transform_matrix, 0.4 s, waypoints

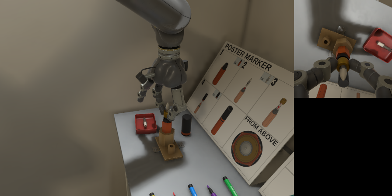R 707 52 129, 0 0 -100, -21 98 0, 17, tips 0 -21 175, 30 108 168, 0 19 177, -30 107 170. Camera 453 -491 519, 29 82 -50, 94 -34 -2
matrix: -0.978 -0.209 -0.003 0.707 -0.209 0.978 0.004 0.052 0.002 0.004 -1.000 0.129; gripper: 0.017; thumb: 0.000 -0.021 0.175; index: 0.030 0.108 0.168; middle: 0.000 0.019 0.177; ring: -0.030 0.107 0.170

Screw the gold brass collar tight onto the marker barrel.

matrix: -0.787 0.616 0.002 0.709 0.616 0.787 -0.002 0.051 -0.003 0.000 -1.000 0.129; gripper: 0.003; thumb: 0.000 0.001 0.166; index: 0.030 0.100 0.173; middle: 0.000 -0.015 0.160; ring: -0.030 0.096 0.175
